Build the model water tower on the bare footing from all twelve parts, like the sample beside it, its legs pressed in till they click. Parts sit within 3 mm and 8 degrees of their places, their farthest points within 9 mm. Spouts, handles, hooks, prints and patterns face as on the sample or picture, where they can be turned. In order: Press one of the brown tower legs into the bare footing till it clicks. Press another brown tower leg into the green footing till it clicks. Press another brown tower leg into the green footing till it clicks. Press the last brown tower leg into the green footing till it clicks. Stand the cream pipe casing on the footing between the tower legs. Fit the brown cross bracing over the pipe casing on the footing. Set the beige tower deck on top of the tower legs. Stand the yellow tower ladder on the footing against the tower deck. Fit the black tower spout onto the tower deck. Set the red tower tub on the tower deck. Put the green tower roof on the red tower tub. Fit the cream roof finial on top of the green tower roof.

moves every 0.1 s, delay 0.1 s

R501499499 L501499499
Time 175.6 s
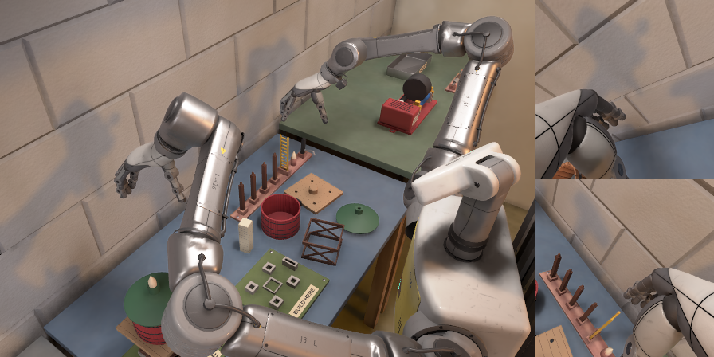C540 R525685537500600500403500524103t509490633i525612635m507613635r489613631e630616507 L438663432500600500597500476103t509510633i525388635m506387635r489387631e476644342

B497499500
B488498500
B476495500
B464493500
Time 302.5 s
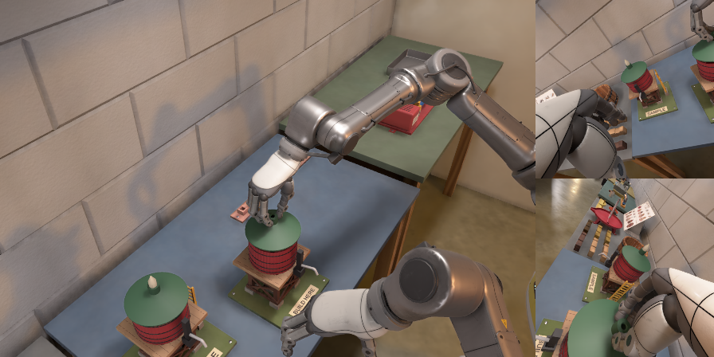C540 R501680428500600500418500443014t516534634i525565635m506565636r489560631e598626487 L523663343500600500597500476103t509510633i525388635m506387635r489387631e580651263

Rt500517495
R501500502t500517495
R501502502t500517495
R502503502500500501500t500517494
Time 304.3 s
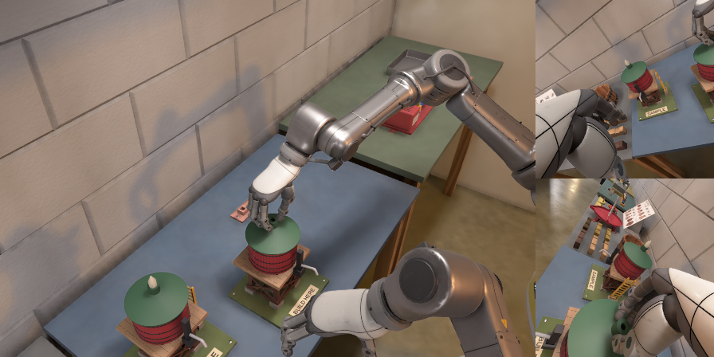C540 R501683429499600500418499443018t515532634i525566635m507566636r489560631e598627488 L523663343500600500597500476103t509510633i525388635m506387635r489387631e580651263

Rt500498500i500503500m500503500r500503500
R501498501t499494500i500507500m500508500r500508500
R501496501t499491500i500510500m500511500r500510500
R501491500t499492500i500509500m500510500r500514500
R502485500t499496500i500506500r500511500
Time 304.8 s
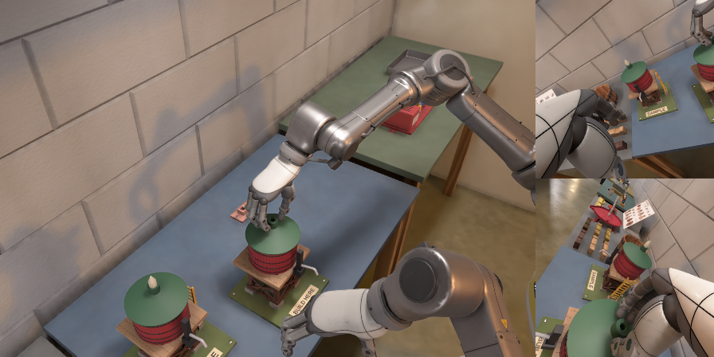C540 R501683429499600500418499443030t515527634i525573635m507573636r489568631e598627488 L523663343500600500597500476103t509510633i525388635m506387635r489387631e580651263

R502480501
R502479501e500495494
R501485501
hold
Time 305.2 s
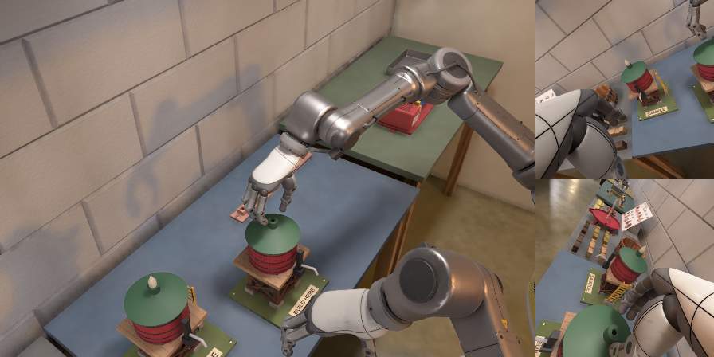C540 R501676429499600500418499443040t514522634i525579635m507579636r489579631e599625486 L523663343500600500597500476103t509510633i525388635m506387635r489387631e580651263

hold
hold
hold
Rt499497501i499504501m499496498
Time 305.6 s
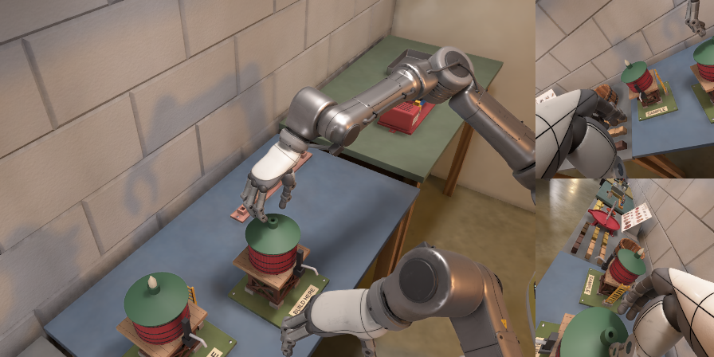C540 R501674429499600500418499443040t514522634i525579635m507579636r489579631e599625486 L523663343500600500597500476103t509510633i525388635m506387635r489387631e580651263

Rt498488502i497515502m499482487r499491497
Rt496477501i495522502m499470467r499471478
Rt496473498i495527498m500474456r500465455
Rt497479497i494519496m501487461r501476450
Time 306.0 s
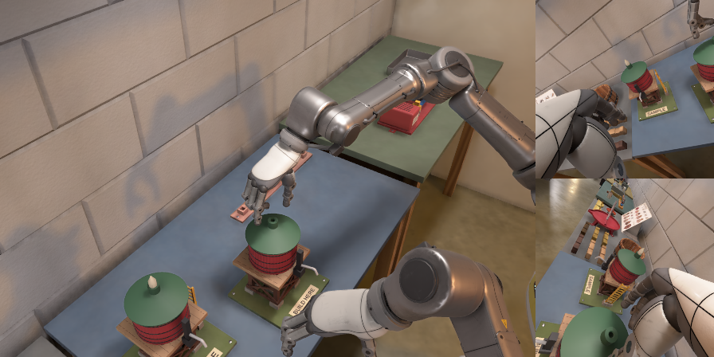C540 R501674429499600500418499443054t511505636i521598638m505554612r488557618e599625486 L523663343500600500597500476103t509510633i525388635m506387635r489387631e580651263

Rm501497478r501493464
Rm501500491r501500487
Rm500500497r501501494
R502499502t501503501i500501500r500501497
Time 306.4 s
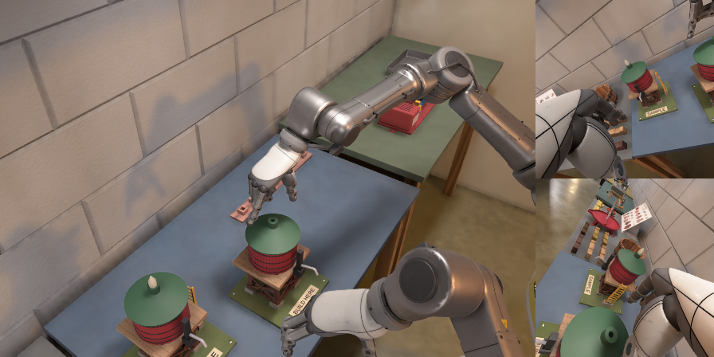C540 R501674429499600500418499443072t509490633i516609635m507547581r489543574e599625486 L523663343500600500597500476103t509510633i525388635m506387635r489387631e580651263

R503499511t501507501i500497500
R505500522500501500500t502510501i500493500
R507502537500502500500t502510500i500491500
R509504548500503500500t502509500i500490500e514506525
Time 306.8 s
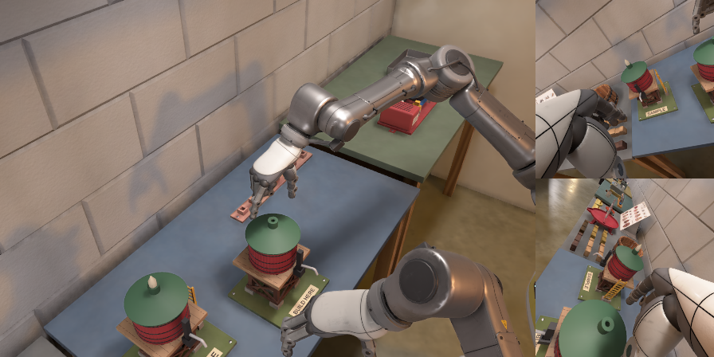C540 R502674434499600500417499444060t510498634i516603636m506547581r489544571e600625489 L523663343500600500597500476103t509510633i525388635m506387635r489387631e580651263

R509508554500503500500t502509500i500490500e516507527
R509512553500503500500t502510500i500489500e515509526
R509517552500503499500t502510500i500489500e513513526
R509520551500503499500t502510500i500489500e513515525
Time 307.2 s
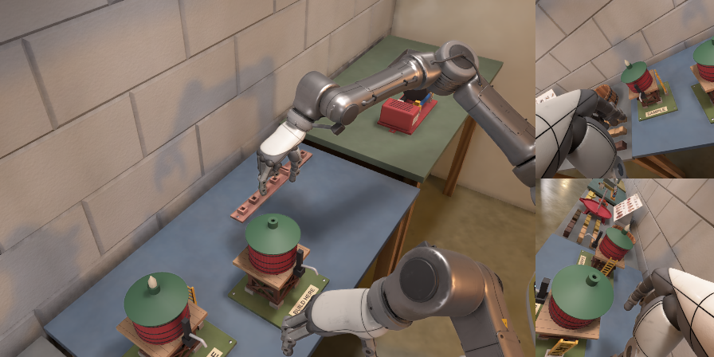C540 R505679456499600500415499448042t512510634i516590636m506547581r489544571e607628500 L523663343500600500597500476103t509510633i525388635m506387635r489387631e580651263

R509521551500503500500t502510500i500489500e512516523
R509521551500503500500t502509500i500493500e512516521
R508520551500503500500t501507500i500495500e511517520
R508520550500503500500t500497500e510516518
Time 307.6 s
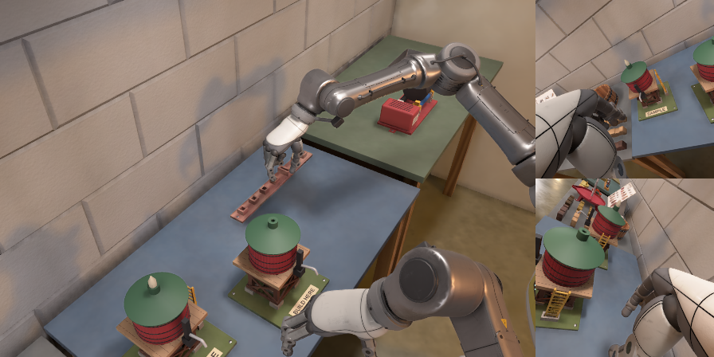C540 R508688477500600499413499451025t514522634i517579636m506547580r489544571e614633511 L523663343500600500597500476103t509510633i525388635m506387635r489387631e580651263

R509521550501503500500t500503499i501491498m500500499r500500499e509516516
R509521550501503500500t500501500i499497500m500501500r500499500e508517515
R508521551500503500500t500504500i499499500e507518514
R508521551500503500500t500503501r500500501e505517512
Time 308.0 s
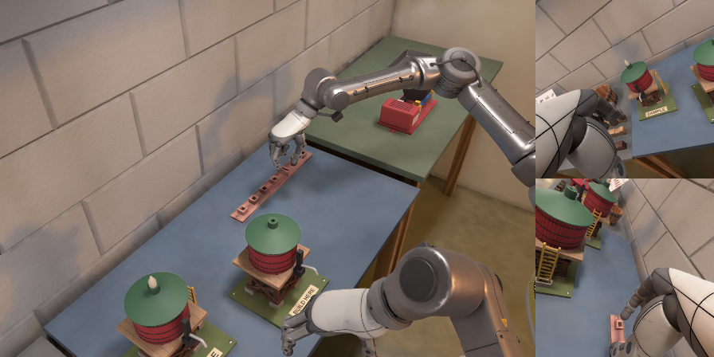C540 R511697499500600500411500455020t514524634i517573635m507547580r489543571e619640519 L523663343500600500597500476103t509510633i525388635m506387635r489387631e580651263

R508520550500503500500t501506499i501494499m500500499r500501499e504517510
R509520550501503500500t500501500i500499500m500499500r500501500e502518509
R509521549501503500500t500501500i500501500e500519508
R508521549500503500500m500500501e498519506
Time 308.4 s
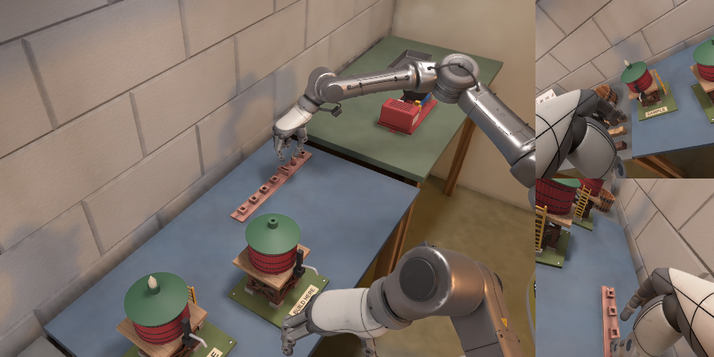C540 R514706520500600500409500459016t515527634i517572635m507547580r489544571e623647524 L523663343500600500597500476103t509510633i525388635m506387635r489387631e580651263

R508520550500503500500
R508520550501503500500
R509521549501503500500
R508520547500503500500
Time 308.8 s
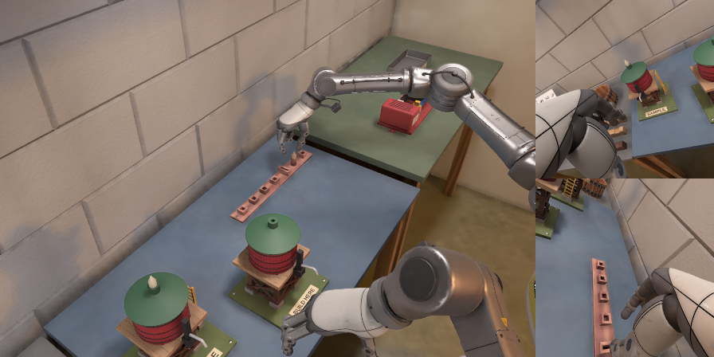C540 R517715541500600500407500463017t515527634i517575635m507547581r489544571e622655526 L523663343500600500597500476103t509510633i525388635m506387635r489387631e580651263

R507516539500503500500
R505511527e485514494
R503505514501501500500e489507494
Re492503496
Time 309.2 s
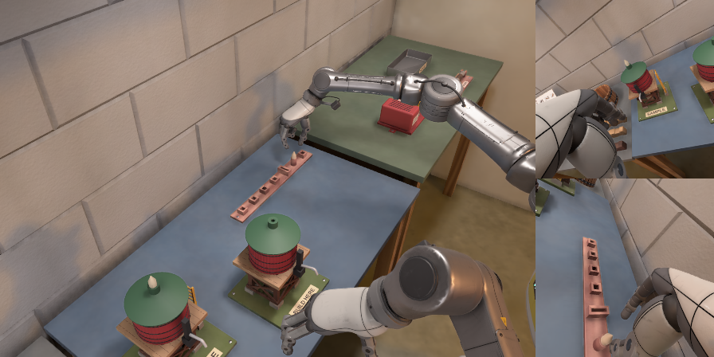C540 R519722556500600499406499465017t515527634i517575635m507547581r489544571e618663526 L523663343500600500597500476103t509510633i525388635m506387635r489387631e580651263

hold
hold
hold
hold
R501498497
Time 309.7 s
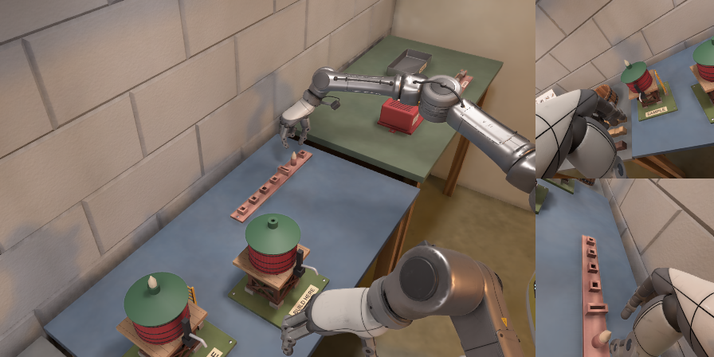C540 R519722556500600500406500466017t515527634i517575635m507547581r489544571e617663526 L523663343500600500597500476103t509510633i525388635m506387635r489387631e580651263

hold
R501498498
hold
hold
R501509499t501503500i500498500
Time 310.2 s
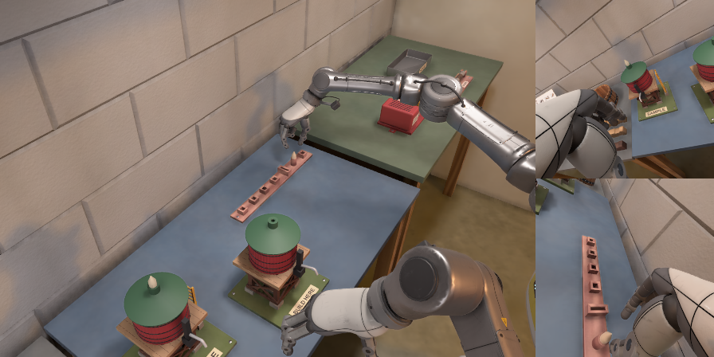C540 R519721556500600500406500466017t515527634i517575635m507547581r489544571e618663526 L523663343500600500597500476103t509510633i525388635m506387635r489387631e580651263

R501519499t501504500i500496500
R501524499i500498500
R501521499t501510498i501490498m500500497r500500498
R501513499t500502500i499498500m500500499r500499500
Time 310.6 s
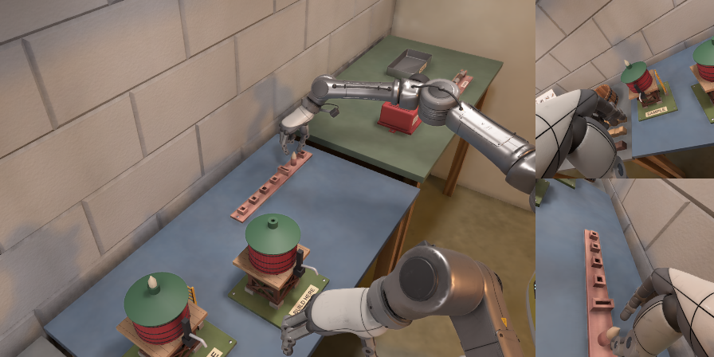C540 R519729556500600500406500466012t515531634i517572635m507547580r489544571e617666526 L523663343500600500597500476103t509510633i525388635m506387635r489387631e580651263

R501504498t500503500i499497500m500500501
R501500498t500501501i499499501m500500502
Ri500496500
Rt501504500i501495500
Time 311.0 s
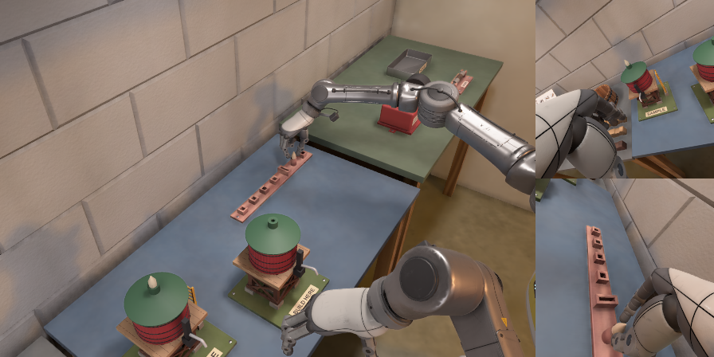C540 R519732556500600500406500466006t516535634i516568635m507547580r489543571e617668527 L523663343500600500597500476103t509510633i525388635m506387635r489387631e580651263

R501499499t500499500i501495500
Ri501496500
Rt501506498i501496498
R501497499t502519495i502487495m500500497r500501498
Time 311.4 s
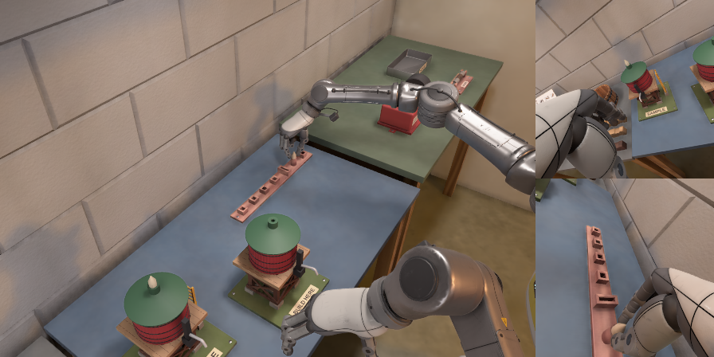C540 R518732556500600500406500466005t516534635i517563636m507547580r489543571e617668526 L523663343500600500597500476103t509510633i525388635m506387635r489387631e580651263

R501487499t503529489i503478490r500500497
R501475497t503529489i504475489m500500496r500500497e497487496
R499466485t503527488i505474488m500500497r500500497
R497463471t503527489m500500497r500500497
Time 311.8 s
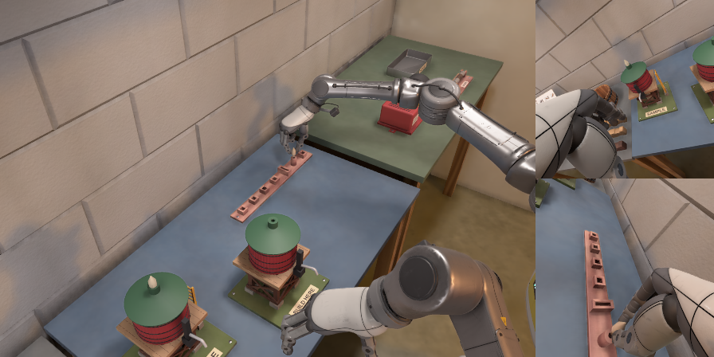C540 R518726555500600500406500466001t517538634i517563635m507547577r489543568e618665526 L523663343500600500597500476103t509510633i525388635m506387635r489387631e580651263

R496467459t503526489m500500497r500500497
R494473452t503526489m500500497r500501497
R493477449t503526489m500500497r500501497e503478495
R493477449t503526489m500500497r500501497e500478493
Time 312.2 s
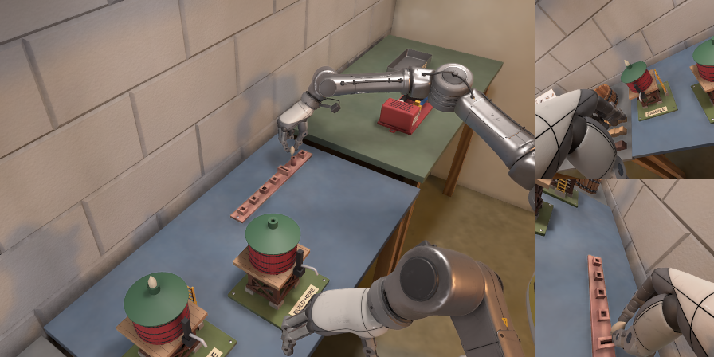C540 R516713538500600500406500466001t517538634i518563635m507547573r489544564e623655527 L523663343500600500597500476103t509510633i525388635m506387635r489387631e580651263

R494476448t503526489m500500497r500501497e498478491
R494477449t503526489m500500497
R494477449t503526489m500500497r500501499
R493477449t503526489m500501498r500502499
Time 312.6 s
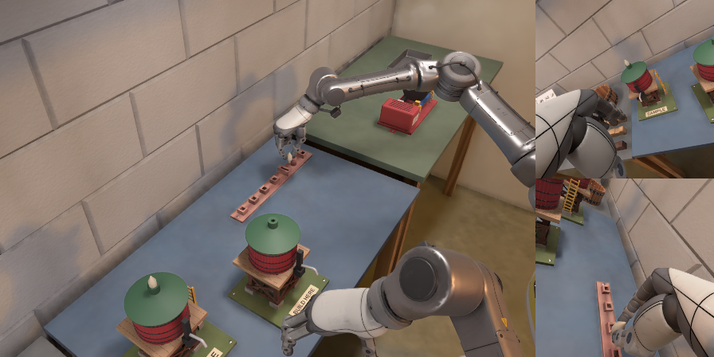C540 R513704516500600500406500466001t517538634i518563635m507548570r489545561e623645524 L523663343500600500597500476103t509510633i525388635m506387635r489387631e580651263

R494477448t503526489e490482485
R494477448t503526489m500501499e488481483
R494477449t503526489e487482482
R493477449t503526489e485484480
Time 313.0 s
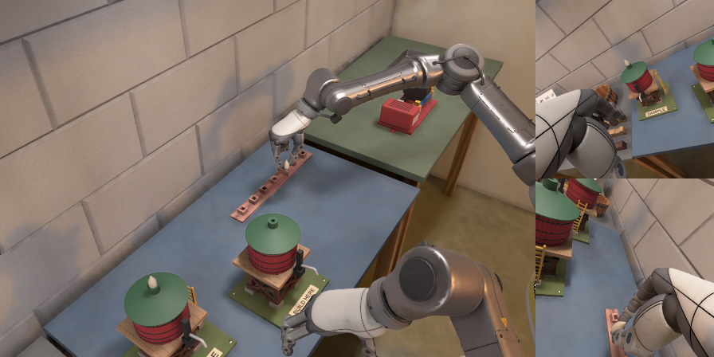C540 R510695495500600500406500466001t517538634i518563635m507549568r489547560e621637518 L523663343500600500597500476103t509510633i525388635m506387635r489387631e580651263

R493477450t503526489e485485479
R493477449t503526489e484485477
R494477449t503526489e484485476
R494478450t503526489e483486474
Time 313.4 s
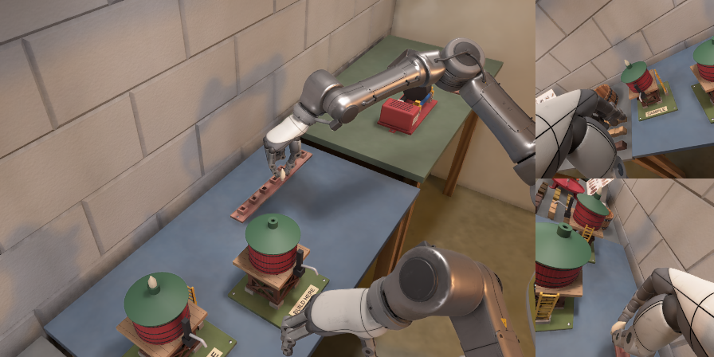C540 R507686474500600500406500466001t517538634i518563635m507549568r489547560e616630510 L523663343500600500597500476103t509510633i525388635m506387635r489387631e580651263

R494477450t503526489e483486472
R494477449t503526489e483487471
R494477449t503526489e483488469
R494478450t503526489e482489468
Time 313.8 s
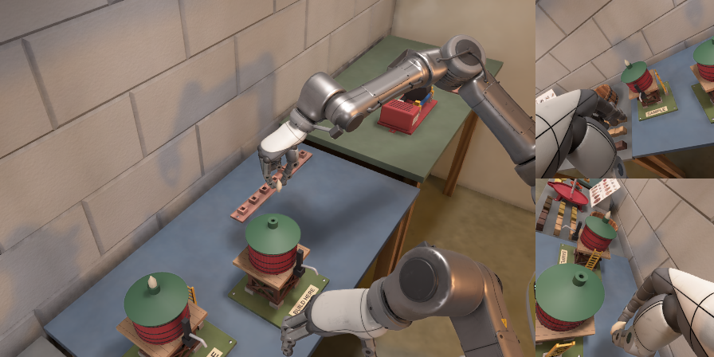C540 R504676452500600500406500466001t517538634i518563635m507549568r489547560e610623498 L523663343500600500597500476103t509510633i525388635m506387635r489387631e580651263

R494482450t503526489e482491466
R494488452t503526489e483494467
R496500463t503526489
R498509479t503526489
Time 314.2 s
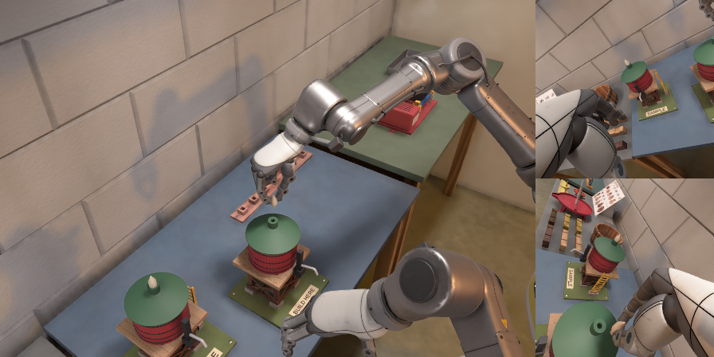C540 R501670432500600500406500466001t517538634i518563635m507549568r489547560e603619485 L523663343500600500597500476103t509510633i525388635m506387635r489387631e580651263

R500509493t503526489
Rt503526489
R502499501t503526489
Rt503526489
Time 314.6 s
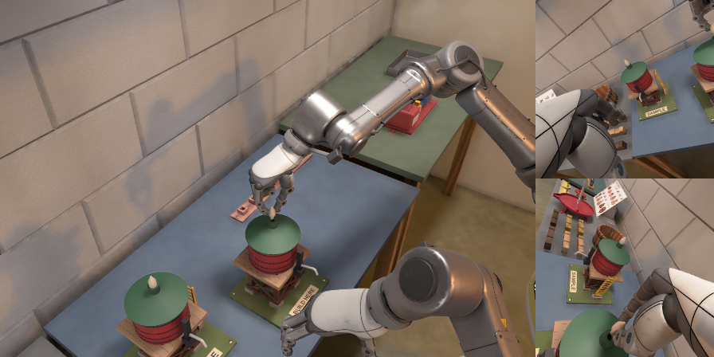C540 R500673428500600500406500466001t517538634i518563635m507549568r489547560e601619482 L523663343500600500597500476103t509510633i525388635m506387635r489387631e580651263

Rt503526489
Rt503526489
R501499502t503526489
R502499503t503526489
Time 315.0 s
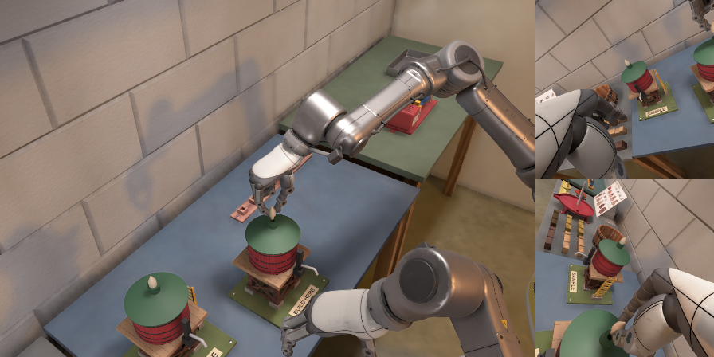C540 R500673428500600500406500466001t517538634i518563635m507549568r489547560e601619482 L523663343500600500597500476103t509510633i525388635m506387635r489387631e580651263

Rt503526489
Rt503526489
Rt503526489
Rt503526489
R501501501t503526489
R502502502499500501500t503526489
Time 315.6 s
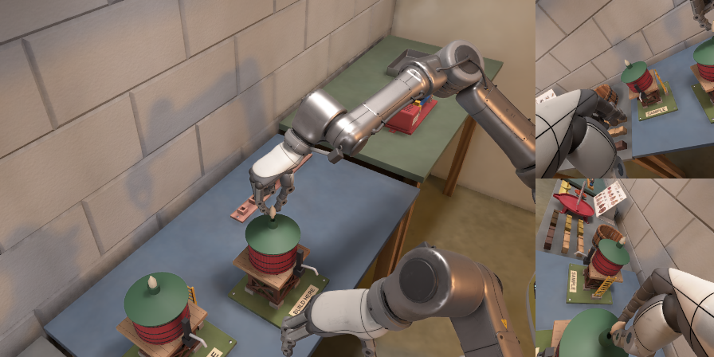C540 R500673429500600500406500466001t517538634i518563635m507549568r489547560e601619482 L523663343500600500597500476103t509510633i525388635m506387635r489387631e580651263

R503504503498500502500t503526489
R503505503t503526489
R502505502t503526489
R501505500t503526489
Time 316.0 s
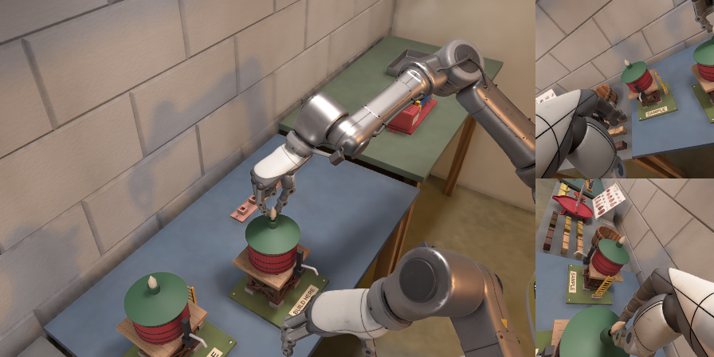C540 R501675429498600498406498466001t517538634i518563635m507549568r489547560e602619484 L523663343500600500597500476103t509510633i525388635m506387635r489387631e580651263

R501506500t503526489
R502506501t503526489
R502505502t503526489
R501505501t503526489
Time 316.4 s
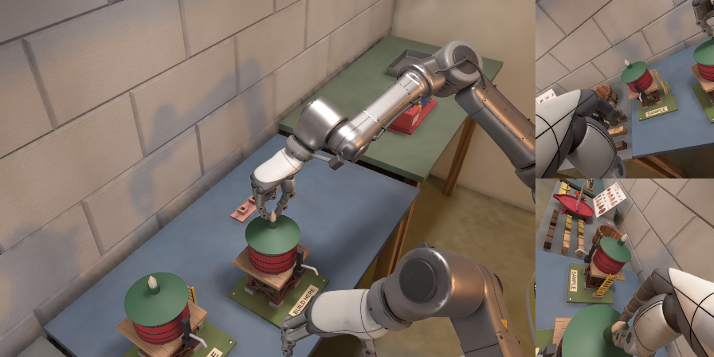C540 R501678429498600498406498466001t517538634i518563635m507549568r489547560e602620484 L523663343500600500597500476103t509510633i525388635m506387635r489387631e580651263

R501505501t503526489
R502505501t503526489
R502507501t503526489
R501509501t503526489
